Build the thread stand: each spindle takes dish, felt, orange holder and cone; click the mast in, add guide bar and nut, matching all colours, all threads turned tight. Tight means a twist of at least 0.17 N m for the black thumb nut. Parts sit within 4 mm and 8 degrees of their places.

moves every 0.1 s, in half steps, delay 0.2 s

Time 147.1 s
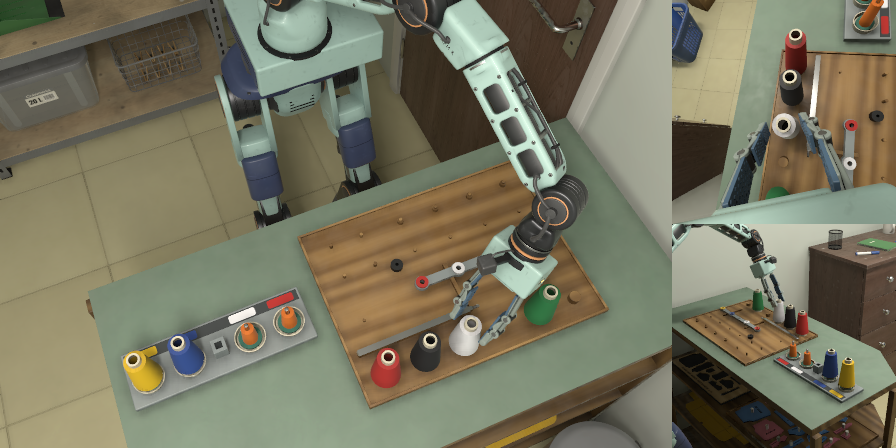C560 R553777358466589469431499572054e531676443

hold
hold
R500500500500500500479
hold
hold
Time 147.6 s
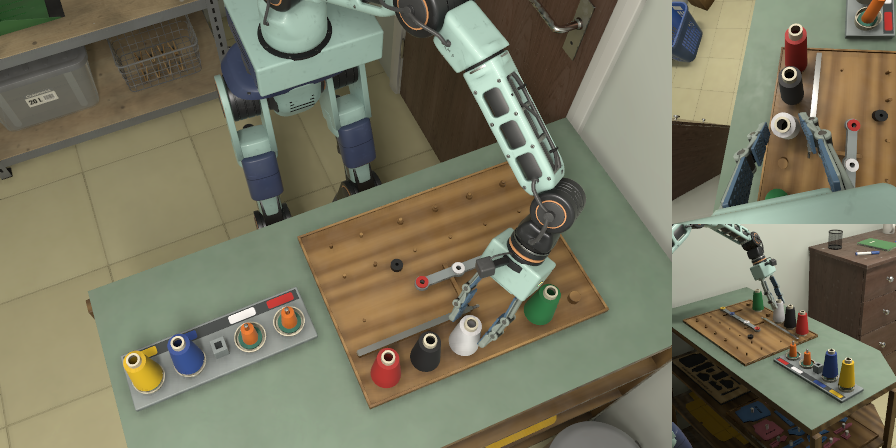C560 R553780358466589469431499572054e531676443

hold
hold
hold
R500486500
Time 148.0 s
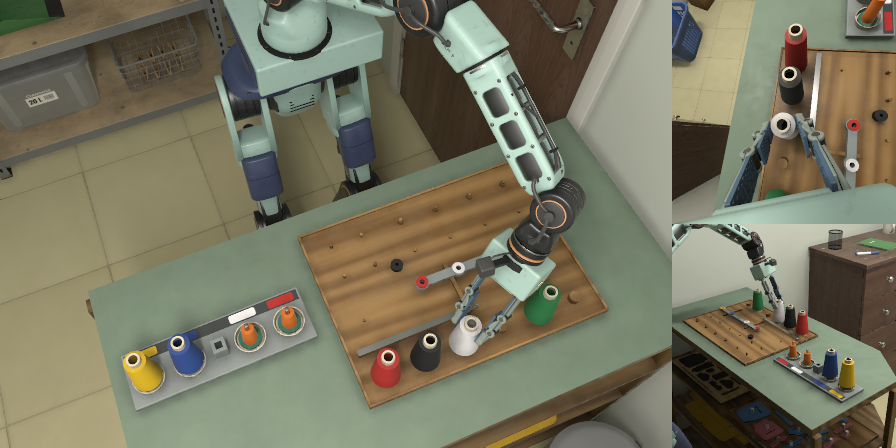C560 R553780358466589469431499572040e531676443

R500462500
R497432501
R490408502
R475400501
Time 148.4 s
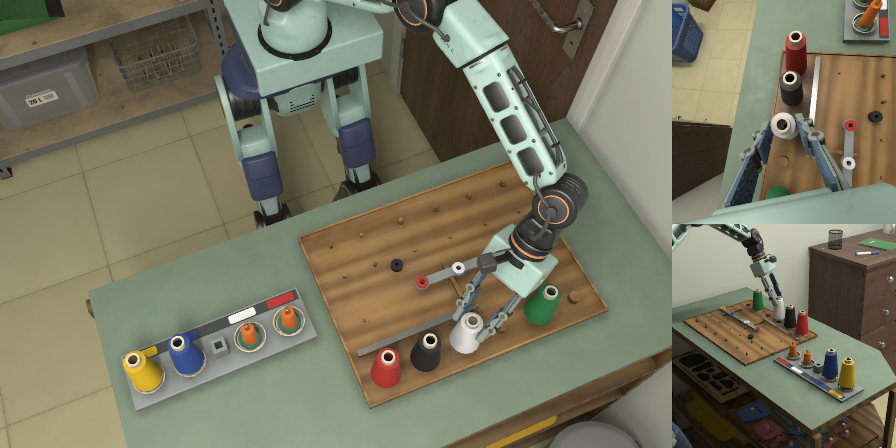C560 R553774358466589469431499572040e530675443

R457402500
R434418502
R416436502
R404458502500502500500
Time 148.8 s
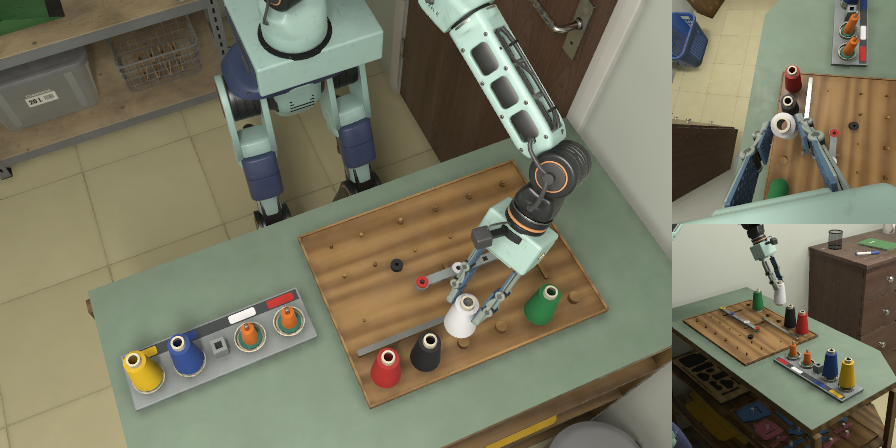C560 R546754358467589469431500572040e524662447

R397476503
R394492504e458462516
R393504503e461470514
R393510503e461474507
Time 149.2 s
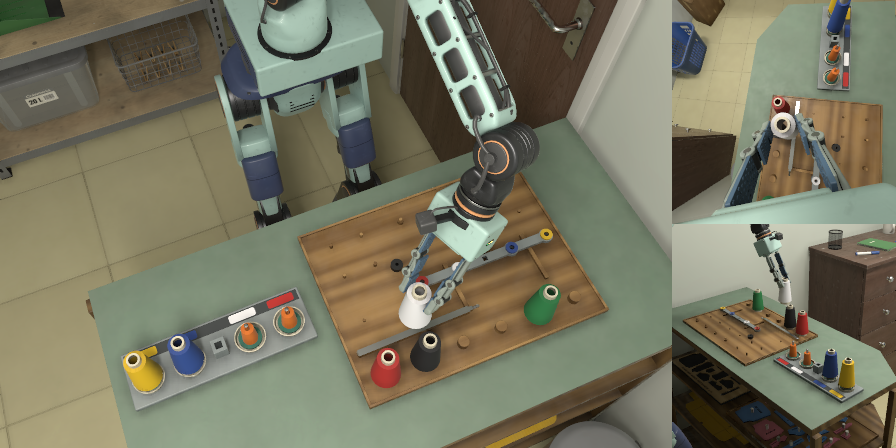C560 R528746358467589469431500573040e512650452

R391512502
R395514502500502500500
R393516503
R394514504
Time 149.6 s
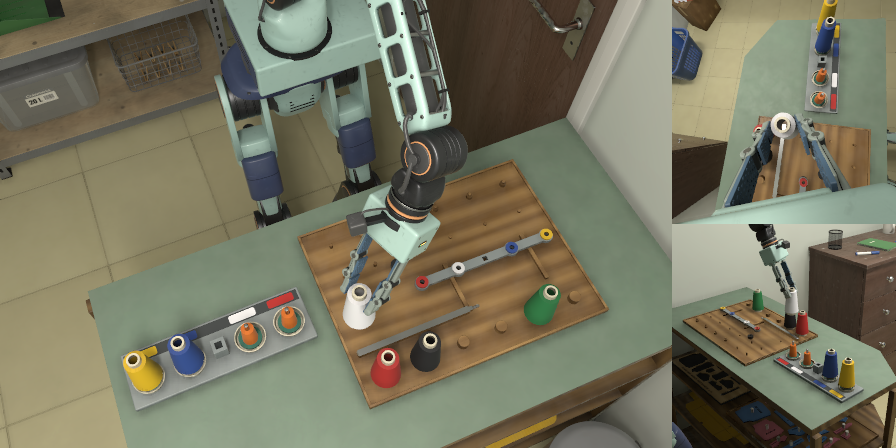C560 R502748359467589469431500573040e503643454

R393514503
R394514501
R393516503
R402516503
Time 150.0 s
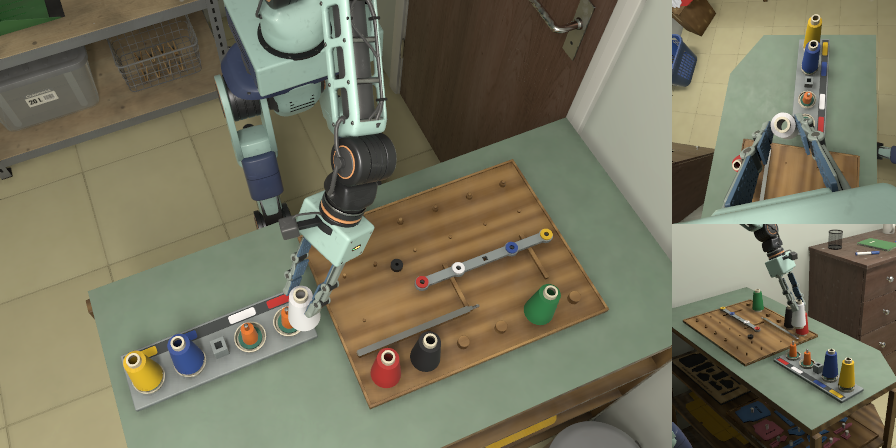C560 R481751360467589469432500573040e494640454

R413516502500502500500
R436516501
R463516501
R487512503
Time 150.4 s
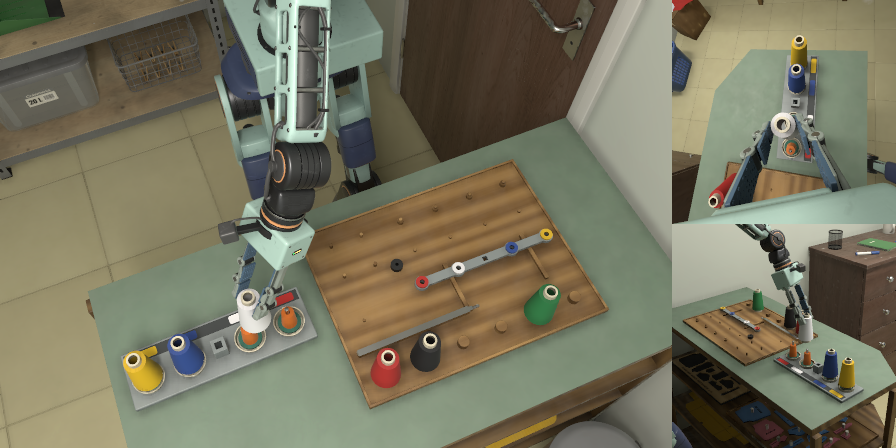C560 R458755360467589470432500574040e486640452

R497506501
hold
hold
hold
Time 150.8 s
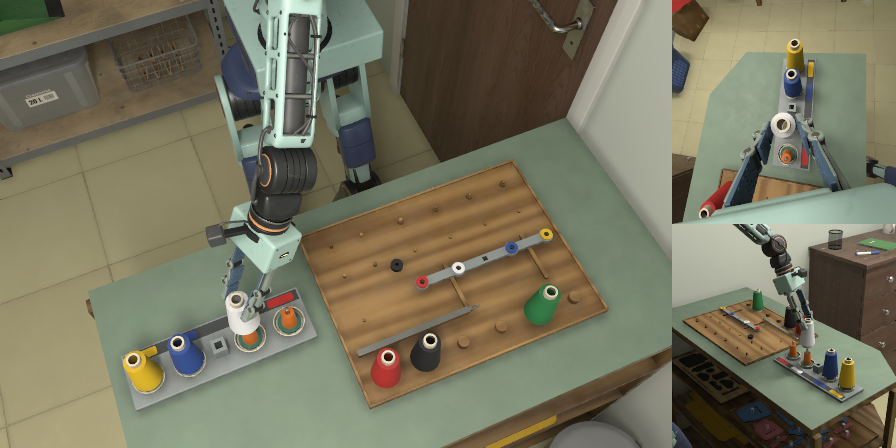C560 R455758361467589470432500574040e484640451

hold
R500508500
R501516498
R500518500
R500520500499500502500
R500530500
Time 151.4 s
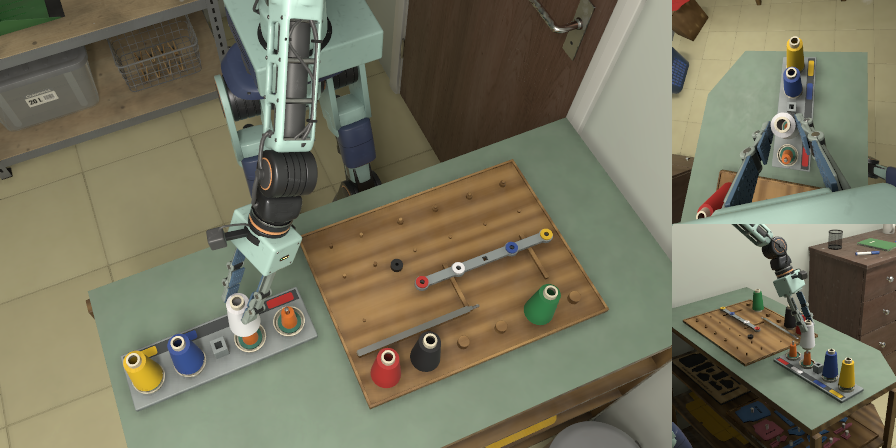C560 R455760360467589470433500574040e485641450

R500542500
R500552500
R500556500
R500546500
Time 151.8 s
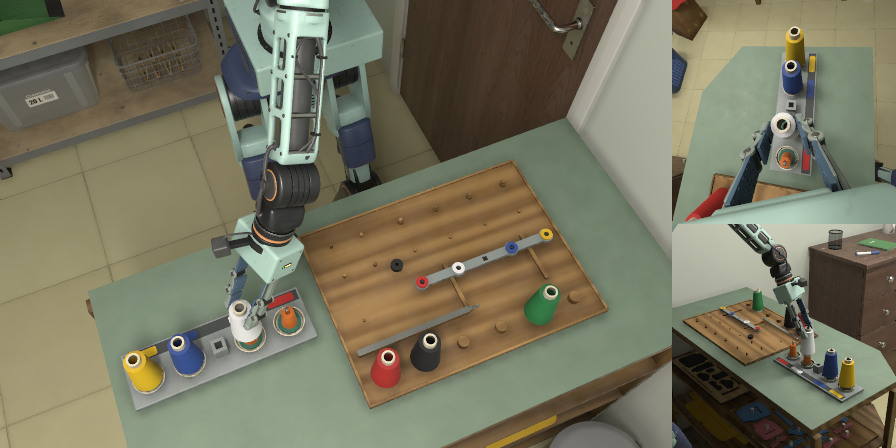C560 R455768360466589470433499574040e487644446

R500528500
R502512501
Re508504497
hold
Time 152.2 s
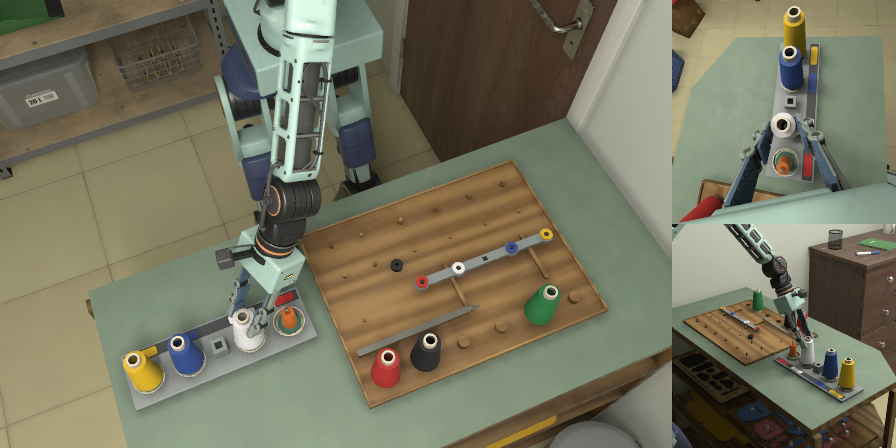C560 R455776360466589469433500574040e489649441

hold
R500502500501500498514
hold
hold
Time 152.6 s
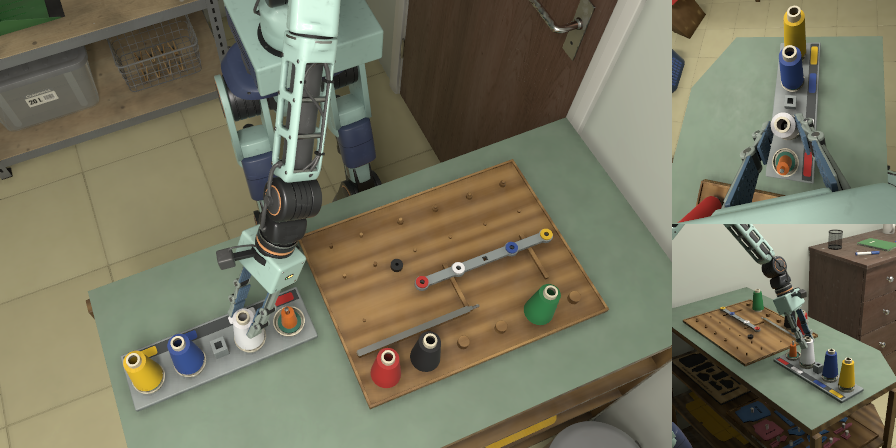C560 R455776360466589469432500574040e490649441

hold
R500494500
R500472500
R505448498
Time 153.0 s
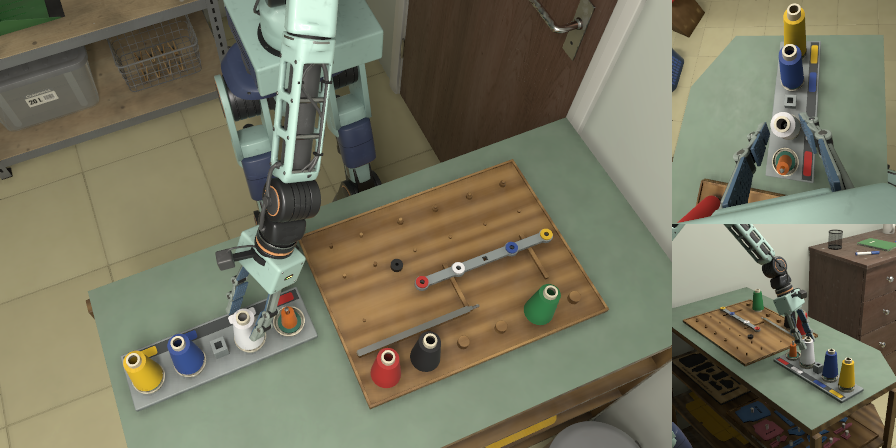C560 R455776360467589470432500574054e489649441

R526430493
R552428486
R582448477502502501500
R598474472
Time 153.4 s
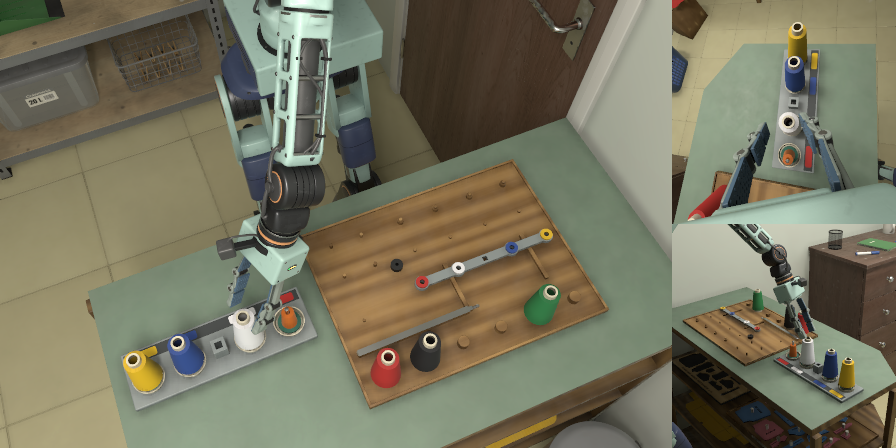C560 R459764359467589469432500574054e488645446

R608496470499502502500
R608506470499502502500
R607512472500502500500e556540479
R605516471
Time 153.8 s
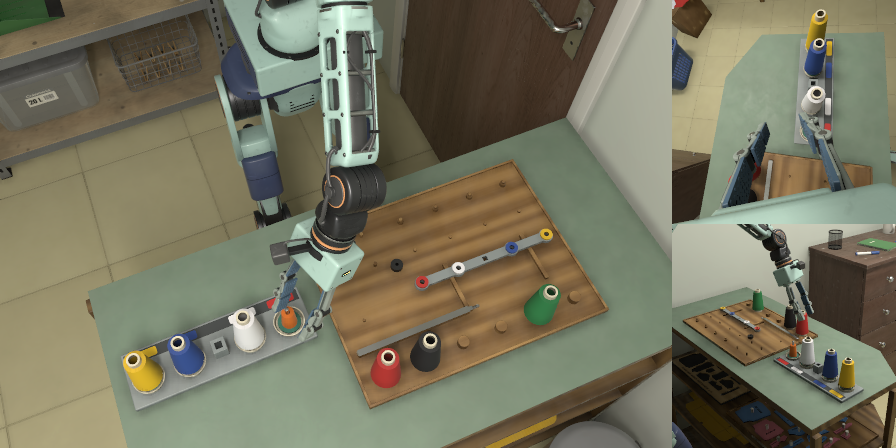C560 R480759353465589470434499575054e495646447

R605516471498502499500
R605516471
R595518473500502500500
R575520478
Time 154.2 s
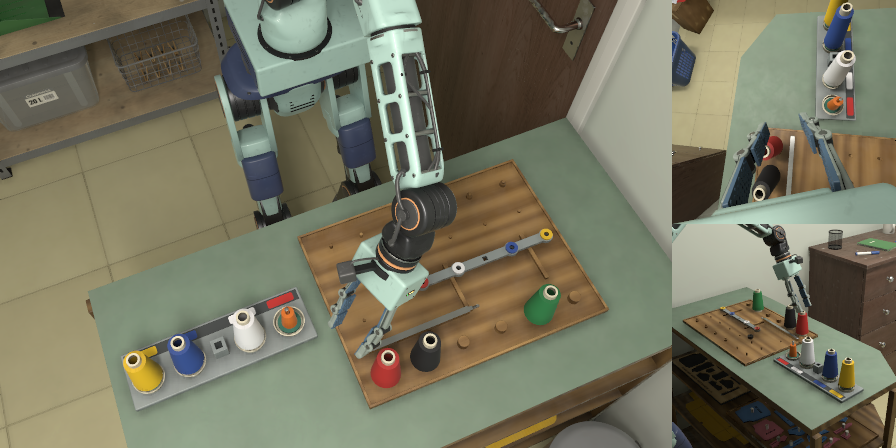C560 R503762347465589471435499576054e507655442

R545522487
R518520496
R500512500
R498504499
